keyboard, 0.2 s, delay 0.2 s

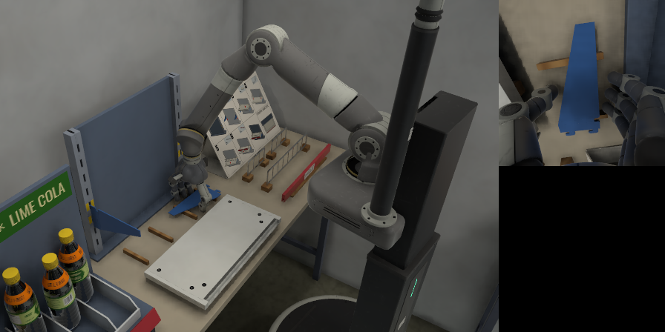R -162 1134 1350, -2 100 2, -71 -2 70, 79, tips 0 -52 176, 30 50 178, 0 50 178, -30 50 178. Base. Camera 1159, 2 59 81, 100 -3 0

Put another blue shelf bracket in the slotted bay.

> x16 thumb 0 12 0 index 0 -12 0 middle 0 -12 0 ring 0 -12 0
